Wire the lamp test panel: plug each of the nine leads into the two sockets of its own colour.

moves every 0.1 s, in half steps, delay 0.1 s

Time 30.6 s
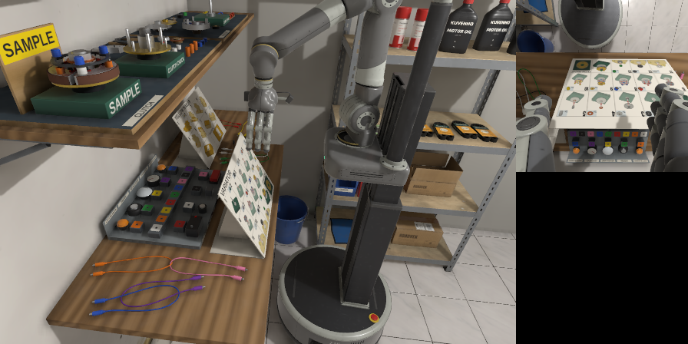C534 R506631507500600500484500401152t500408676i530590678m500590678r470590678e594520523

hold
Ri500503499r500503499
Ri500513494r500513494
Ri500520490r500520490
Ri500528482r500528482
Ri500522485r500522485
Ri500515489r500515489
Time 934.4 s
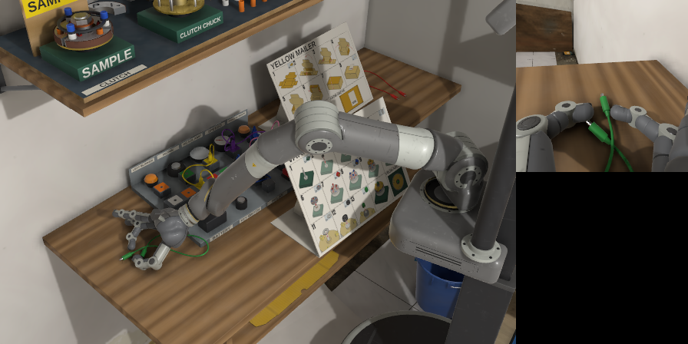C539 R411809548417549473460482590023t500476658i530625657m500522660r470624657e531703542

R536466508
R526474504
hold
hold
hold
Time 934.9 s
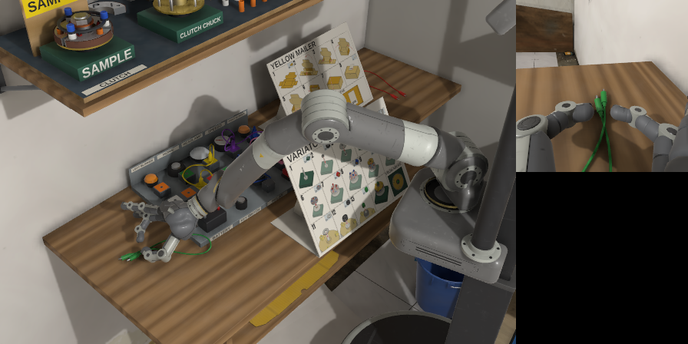C539 R417804549417549473460482590023t500476658i530625657m500522660r470624657e534696542

hold
hold
hold
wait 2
R502478498522488494500m500499500
R502458498544474490500
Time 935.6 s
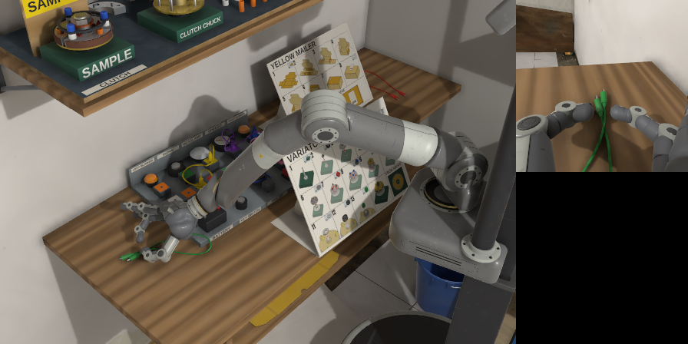C539 R417802549419552473456477587023t500476658i530625657m500522660r470624657e535694541

R502452500550468488500
R502462502550466488500
R500464502546464490500
R504468502542462492500
R506470504542458492500
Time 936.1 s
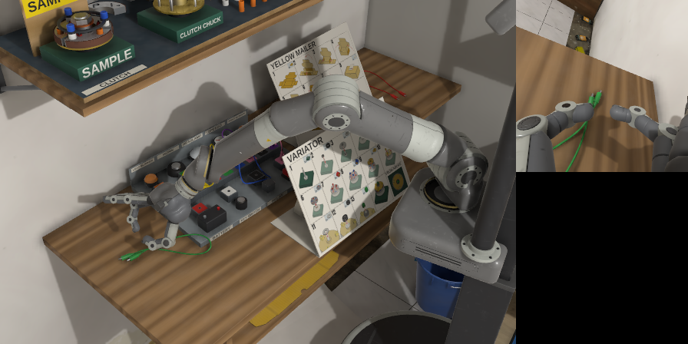C539 R418792549433570476430449550022t500476658i530625657m500521660r470624657e540685541

R508472504540452490500
R510470504540444490500
R516474506542438490500
R522482508540434488500e492510500
R526490508538432486500e488516504
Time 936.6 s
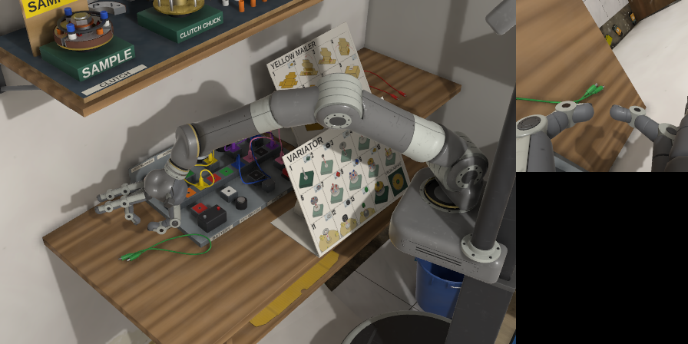C539 R422785551453585476416448484022t500476658i530625657m500521660r470625657e540685540

R526500508534430484500e480526514
R526510508530428482500
R522518508528428480500
R518528504528428478500
R512536500530430480500
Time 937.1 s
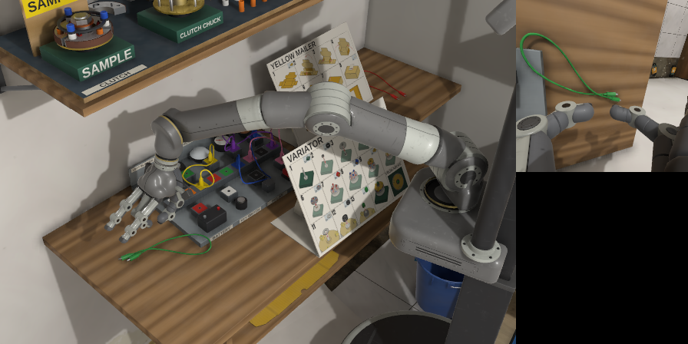C539 R428787553480596480439472426022t500476658i530625657m500521660r470625657e536692544

R506542496530432482500
R504550498522442486500
R504554500514458490500
R504536502506478494500
R502510498502494498500
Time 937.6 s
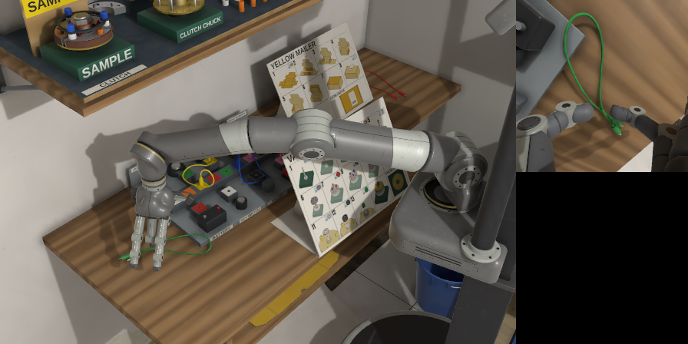C539 R430800554500600496485496401022t500476658i530625657m500521660r470625657e527711545

hold
R500498500500500500500
R500500500
R500504500
R500516500500498500500
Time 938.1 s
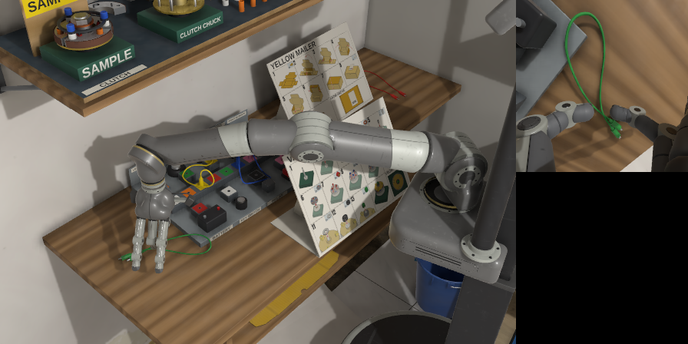C539 R430800553500600496485496401022t500476658i530625657m500521660r470625657e527712545

R500528500500496500500
R500536500500496500500e496518494
R500538500500496500500
R500536500500496502500
R500534502500496502500
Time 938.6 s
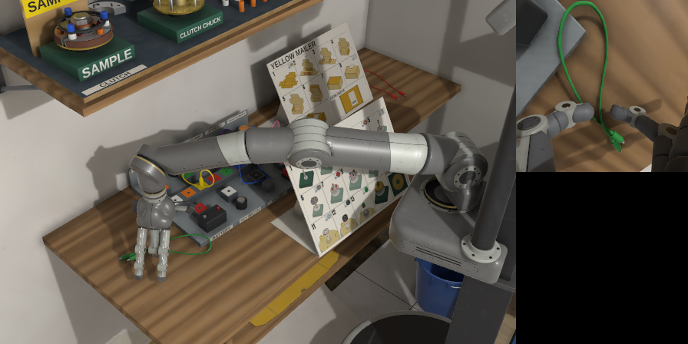C539 R430809554500600497489497401022t500476658i530625657m500521660r470625657e526716544

R502526500
R500516500
hold
Rt500499502
hold
hold
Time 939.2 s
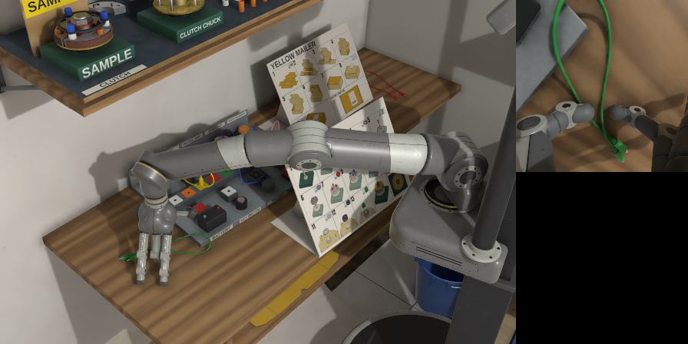C539 R430812554499600497490497401021t500477656i530625657m500521660r470625657e526717544

Rt500503502m500495500
hold
Rt500499501m500495500
Rm500495500
Rm500495500
Rm500495500
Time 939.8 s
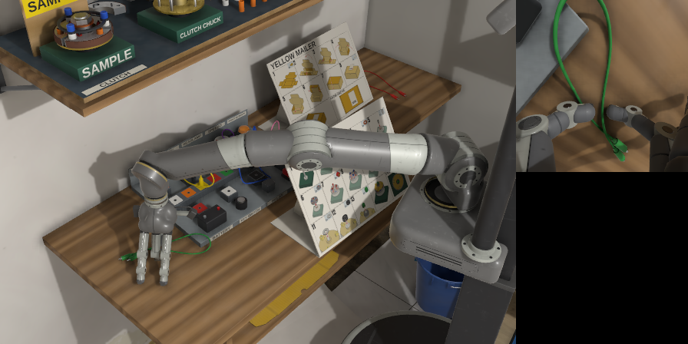C539 R430812554499600497490497401015t500478657i530625657m500516660r470625657e526717544

Rm500495500
Rm500495500
Rm500495500
Rm500495500
Rm500495500
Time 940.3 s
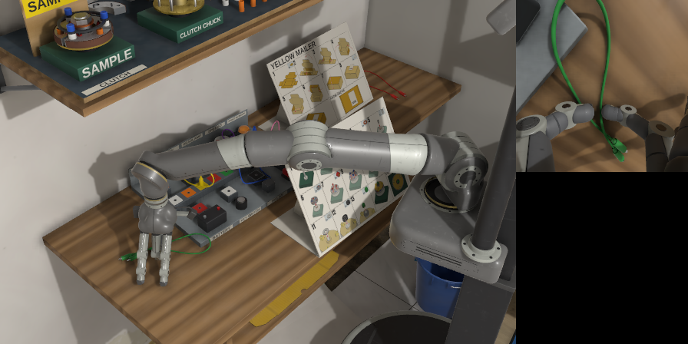C539 R430812554499600497490497401008t500477656i530625657m500508660r470625657e526717544

Rt500501501m500499499
Rt500504501i500498502m500497498r500498502
Rt500506500i500493506m500494496r500494505
Rt500506499m500493496r500493506
Rt500506499i500492506r500492506
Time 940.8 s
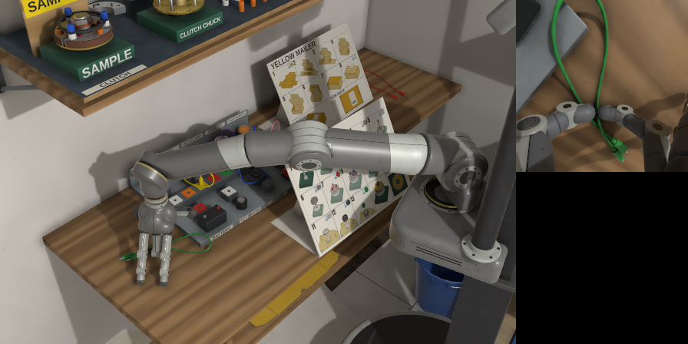C539 R430812554499600497490497401001t500479656i530623659m500504659r470623658e526717544

R500504496i500492506m500496498r500492506
R500500496i500492506r500492506
R500492498t500505499i500492505m500495498r500492505
R500486500t500505499i500492505r500492505
R500478500i500492505m500494498r500492505
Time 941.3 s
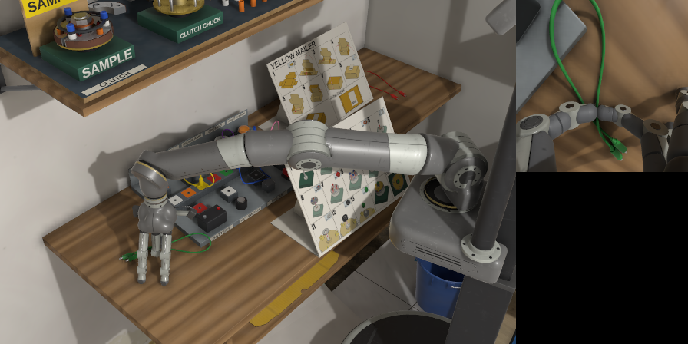C539 R430812554499600497490497401000t500481657i530612667m500502658r470612667e526717544

R500472500t500505498i500492505m500493497r500492505
R500474500i500492505r500492505
Rt500506497i500493504r500491504
Rr500493503
Rr500495502
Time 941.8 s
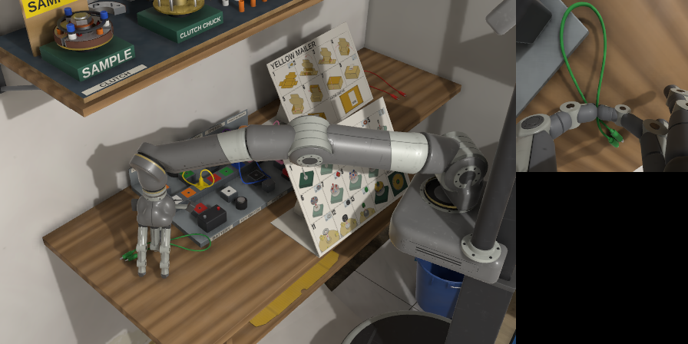C539 R430806554499600497490496401000t500482658i530600674m500502659r470598675e526714545

Ri500498501
hold
hold
hold
Ri500499500
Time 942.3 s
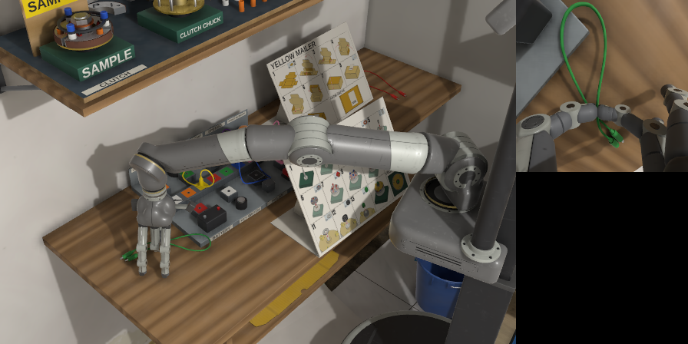C539 R430806554499600497490497401000t500482658i530598676m500502659r470595676e526714545

R500498500t500507497m500492495
R494484496498500508500i500499500
R488468492496500518500i500498500m500491495
R486456490496502524500
R484450488494502528500t500507496
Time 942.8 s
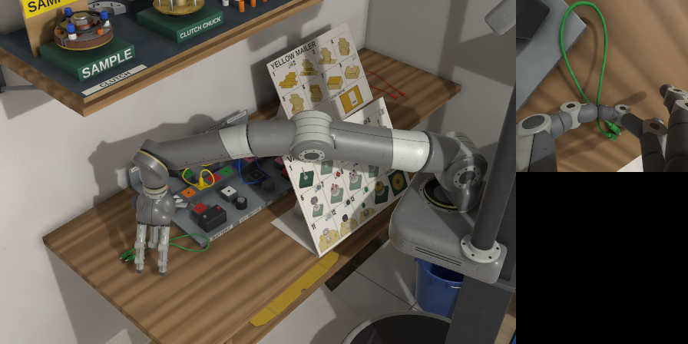C539 R428802552490599495490494401000t500482658i530595676m500502660r470595676e530704543

R482448486496500524500e530438484
R486446484498498518500e524456484
R490450478500496512500
R494454472500494506500
R502464460500490500500
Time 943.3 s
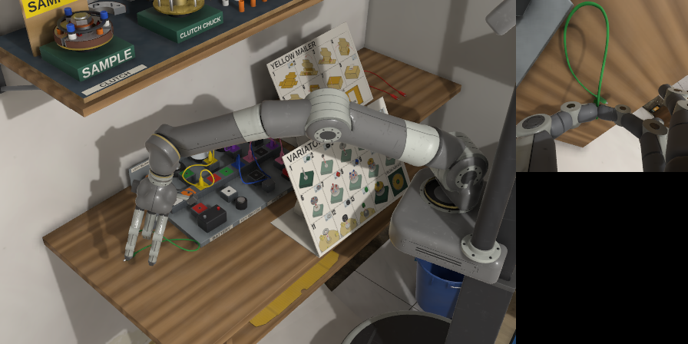C539 R424787547473596492494489401000t500482658i530594676m500502660r470595676e536692539

R510478452500488498500
R516490448500486496500
R520496448500484494500
R522504450500482492500
R526514454500480492500
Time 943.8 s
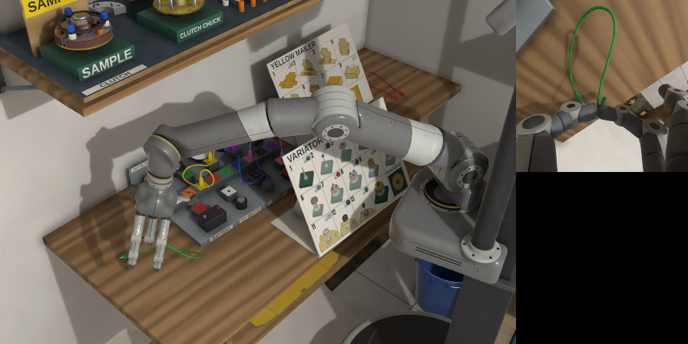C539 R428783534478597488506490401000t500482658i530594676m500502660r470595676e538690536

R530528468500480494500
R532538484500480494500
R532544502500482494500
R530546512500486494500e496506502
R530546518502490494500
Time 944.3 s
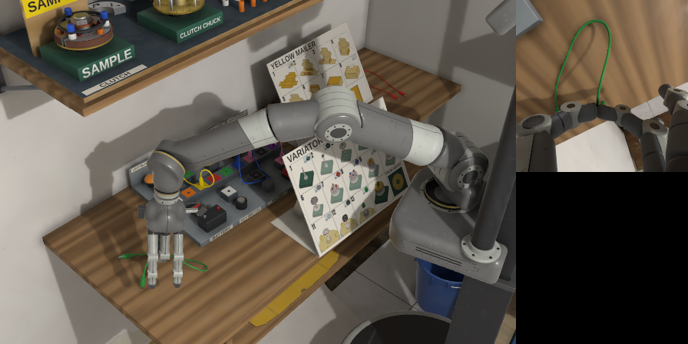C539 R436793529486598486524489404000t500482658i530594676m500502660r470595676e538690535

R530544520502492494500
R528544524502494494500
R528544526502494492500
R526542524502494492500
R524536520502496494500
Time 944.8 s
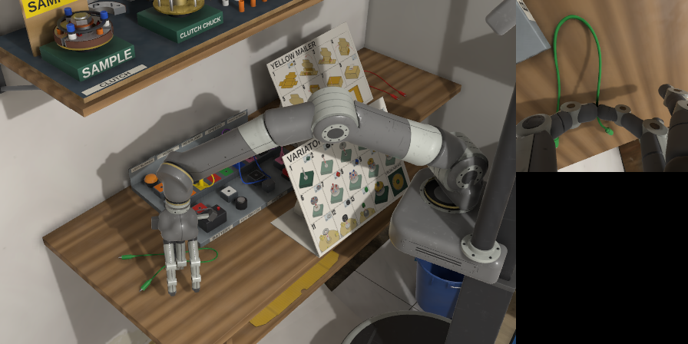C539 R444805535493599487530489405000t500482658i530594676m500502660r470595676e537692538

R516522514
hold
hold
hold
hold
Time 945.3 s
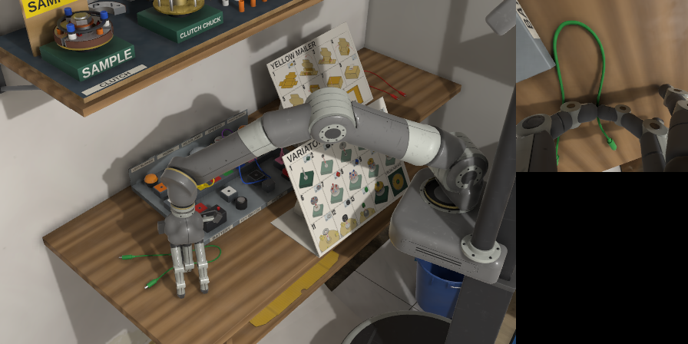C539 R447809537495599487531489406000t500482658i530594676m500502660r470595676e536692538

hold
hold
R500500500502500498500
R500500500504500498500t500504497i500507497m500498496r500506497
R500500498506500498500t500496499i500519490m500512500r500519489
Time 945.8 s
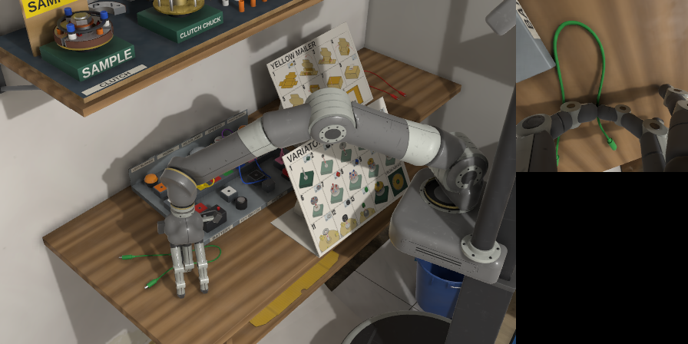C539 R447809537496599488531490405000t500482658i530594676m500502660r470595676e536693537

R500498498508498498500t500491500i500524486m500522500r500522487
R500500498508498498500t500489501i500520487m500523501r500522486
R500500500506500498500i500514489m500515501r500515489
R500500500506502498500t500496500i500508493
R500500500506500498500
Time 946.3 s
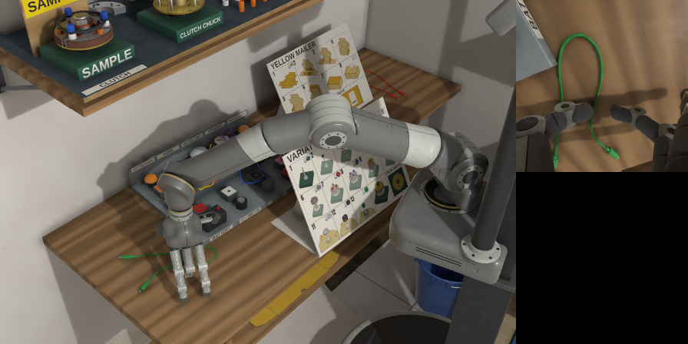C539 R447809537498600494532495405027t500474658i530620661m500524660r470622660e536694535

R500500498506500496500r500503497
R500498500506500496500
R500494500
R500488500502500500500
R500474500
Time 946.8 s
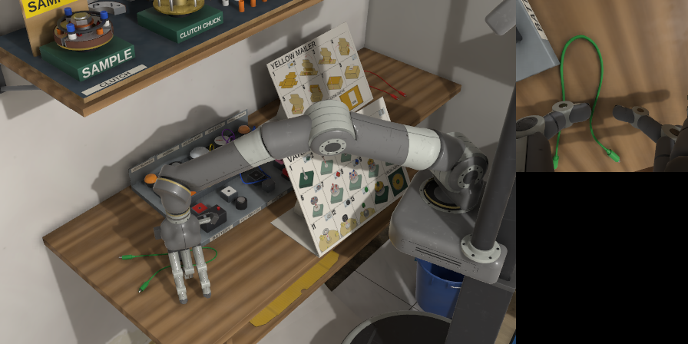C539 R447809537500600499531499405030t500472658i530624657m500525660r470622660e536696532

R500462500
R500450500e512478496
R500446500e512478496
R502464500e508486500
hold
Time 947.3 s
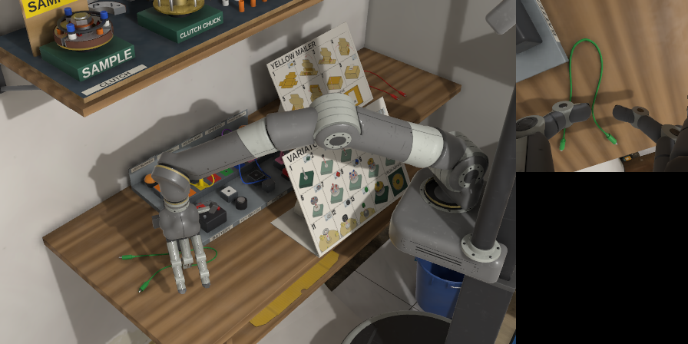C539 R447798537500600500531500405030t500472658i530624657m500525660r470622660e538691532

hold
hold
R486502496482528496500t500504500m500496500r500503497
R472504494464558492500t500502499i500499501m500497499r500502498
R470508500458568490500t500503500i500501500m500497500r500503497
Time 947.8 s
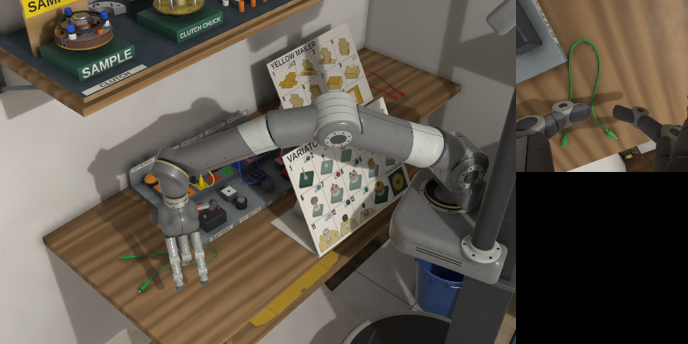C539 R446796536501600494523494403029t500473658i530624657m500525660r470622660e537692534

R478506498458570488500i500499501m500498499r500503497
R482504498458570486500t500503499i500495505m500495498r500500499e484520546
R482504498458570484500t500499500i500499500m500499500r500504497
R482506498458570482500t500502499i500498502m500496499r500502498
R484504498458570480500t500500501i500502498m500502502
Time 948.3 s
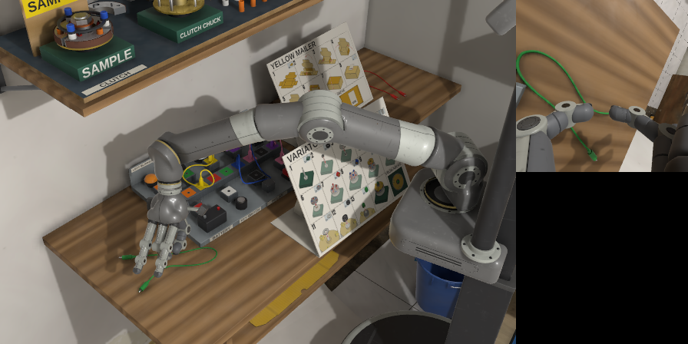C539 R439798534496589454451458424021t500476657i530622660m500520659r470619662e531699550

R486506498456568478500i500505496r500505496
R486506498456568478500r500505496e500498524
R486508496456568476500i500503497
R486508496456566476500r500504496
R484508496456566476500r500502498
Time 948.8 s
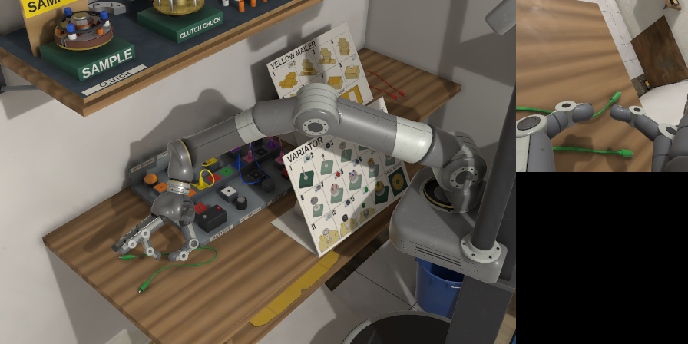C539 R434799533475568431411457490022t500476658i530625657m500521660r470623658e531699556

R482510494456564476500
R480518490462554480500e496508500
R480524490468542484500e492518496
R486518494482522492500
R496506500494508498500
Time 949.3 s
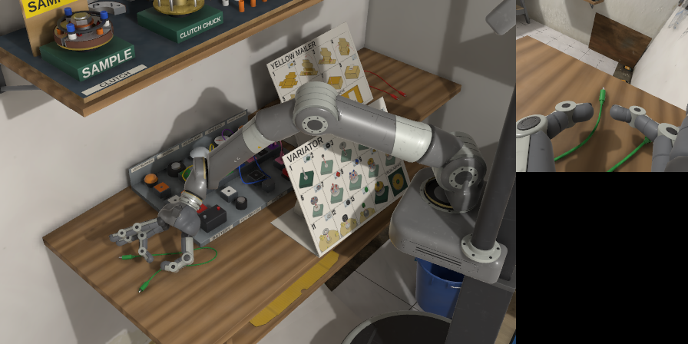C539 R429803530452550428413482546022t500476658i530625657m500522660r470625657e530701557

hold
hold
R500500498
hold
hold
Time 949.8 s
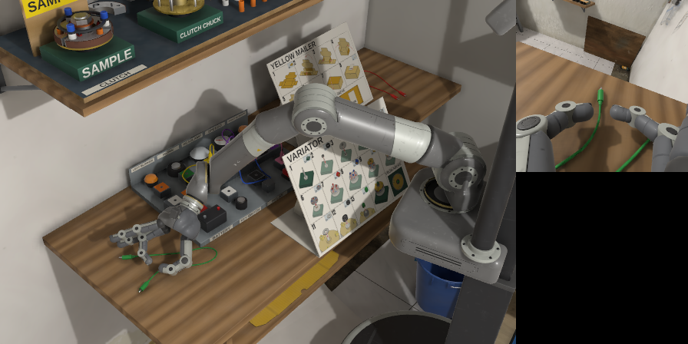C539 R428803530450549428414482547022t500476658i530625657m500522660r470625657e530701557

R500500498
hold
hold
hold
R490512486
R478524470502498500500
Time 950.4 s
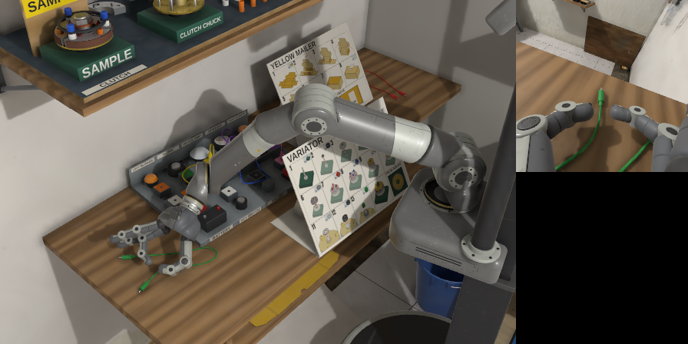C539 R427804529450549428414482547022t500476658i530625657m500522660r470625657e530702557

R472530462
R474528468
R484518478
R492510488
R496510494
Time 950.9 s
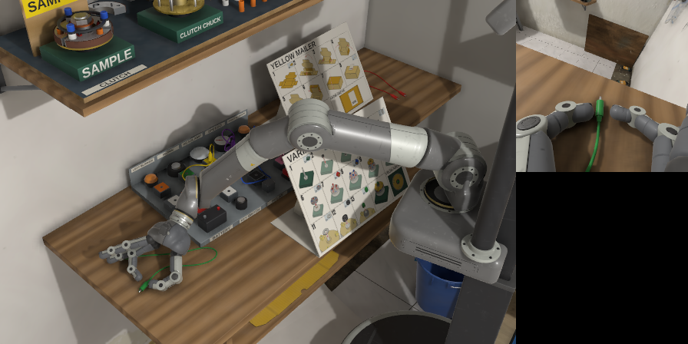C539 R422809522451549428413482546022t500476658i530625657m500522660r470625657e527709554

hold
hold
hold
Rt500505500m500495500
hold
R500508498m500495500
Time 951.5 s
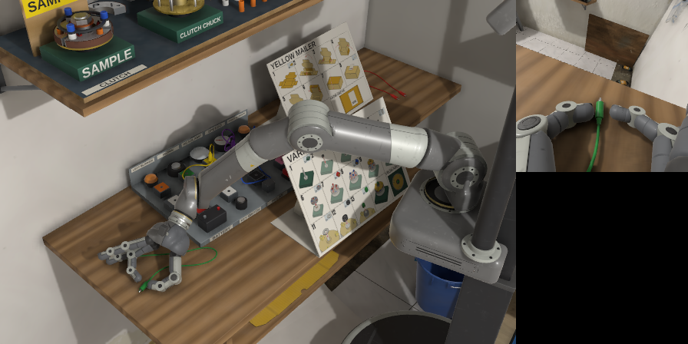C539 R422810521452550428413483546016t500479658i530625657m500519660r470625657e527710553

R500508500t500504500m500495499
Rm500495500
Rt500503500m500495500
Rt500504500m500495500
Rt500504500m500495500
